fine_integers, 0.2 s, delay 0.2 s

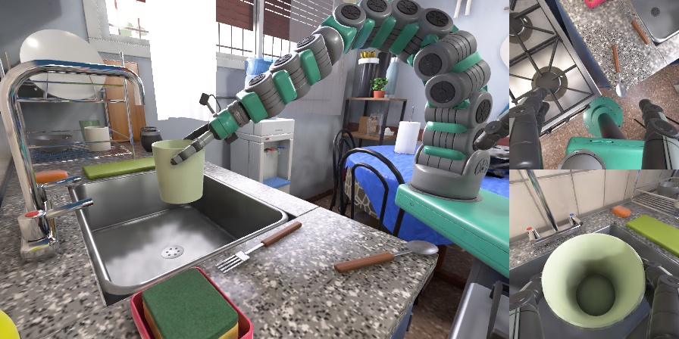R 810 -151 257, 83 6 -56, 8 -100 0, 110, tips 0 -65 146, 12 63 147, -12 61 147. L 349 203 338, 34 -2 -94, 4 -100 3, 126, tips 0 75 145, 12 -74 147, -12 -74 147. Camera 688 414 384, -9 -95 -29, -100 9 2
80972,-15145,25745,-27369,-1090,-14634,11023,0,-6500,14575,1151,6339,14651,-1152,6128,14687,34894,20349,33785,30703,629,5399,12610,0,7513,14545,1151,-7407,14654,-1152,-7406,14654

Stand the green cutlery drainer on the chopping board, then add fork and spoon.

78202,-16771,28939,-27510,-958,-14587,9501,0,-5620,14695,1152,5506,14783,-1151,5420,14794,34882,20357,33779,30716,634,5423,12610,0,7516,14544,1151,-7410,14652,-1152,-7410,14652
